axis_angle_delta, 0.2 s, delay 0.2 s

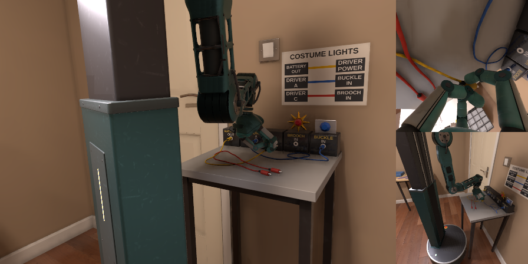R 383 120 36, 45 -32 -83, 73 -40 55, 22, tips 0 30 107, 12 7 134, -12 7 134. Base. Camera -265 -487 273, 52 84 -18, 84 -54 -5

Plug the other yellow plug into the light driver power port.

position: 1.7 10.0 0.9; rotation: -0.28 -0.07 0.96 30.8; gripper: 0.7; thumb: 0.0 0.0 0.0; index: -1.1 -0.7 -0.9; middle: 1.2 -0.7 -0.9
